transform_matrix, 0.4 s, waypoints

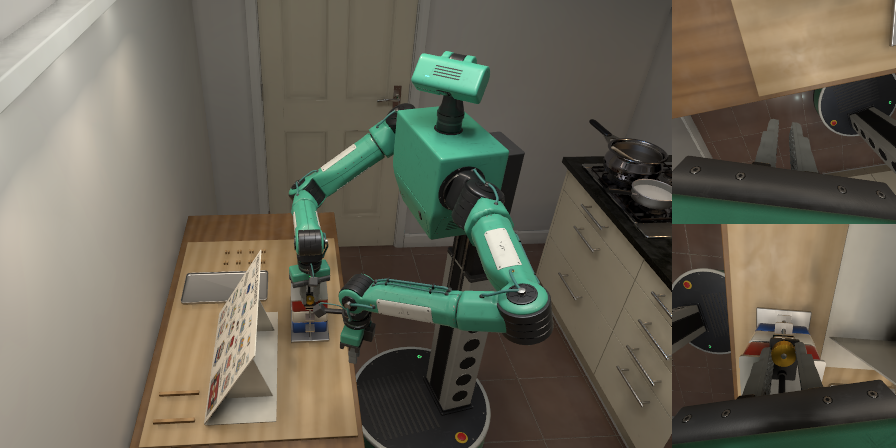R 485 106 184, 0 -1 -100, 100 6 0, 27. L 439 397 241, 0 0 -100, -55 -83 0, 14. Base. Camera 760 1292 1308, -23 -79 -57, -96 27 2
right matrix: -0.063 0.998 0.002 0.485 0.998 0.063 -0.005 0.106 -0.005 0.002 -1.000 0.184; gripper: 0.027
left matrix: 0.833 -0.553 0.001 0.439 -0.553 -0.833 0.000 0.397 0.001 0.000 -1.000 0.241; gripper: 0.014
base: 0.000 0.000 0.000

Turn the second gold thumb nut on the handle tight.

right matrix: -0.063 0.998 0.001 0.484 0.998 0.063 -0.006 0.107 -0.006 0.001 -1.000 0.185; gripper: 0.042
left matrix: 0.833 -0.553 0.001 0.439 -0.553 -0.833 -0.001 0.398 0.001 0.000 -1.000 0.241
